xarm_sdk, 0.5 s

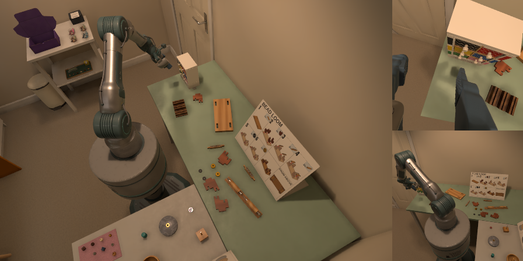R 642 286 162, 40 -21 -89, -45 -89 0, 90. Base. Camera -147 -691 1164, 39 41 -82, 61 -78 -10
arm.set_servo_cartesian([642.1, 285.6, 162.1, 179.8, -26.7, -26.7])
arm.set_gripper_position(850)
base.move(0.0, 0.0, 0.0)

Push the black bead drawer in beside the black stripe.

arm.set_servo_cartesian([587.0, 315.5, 184.8, 179.9, -43.1, -26.9])
